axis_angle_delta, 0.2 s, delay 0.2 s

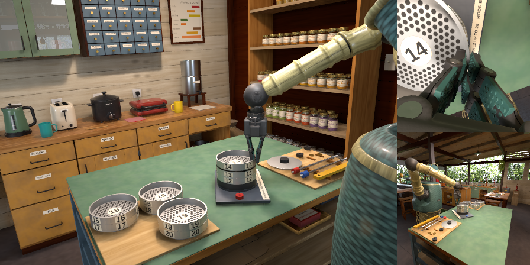R 648 -117 129, 1 1 -100, -70 -71 -2, 6. Camera -139 583 529, 83 -49 -27, -52 -85 -6

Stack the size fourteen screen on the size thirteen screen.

position: 0.0 0.0 -0.7; rotation: 0.64 -0.77 -0.04 0.2; gripper: 0.0
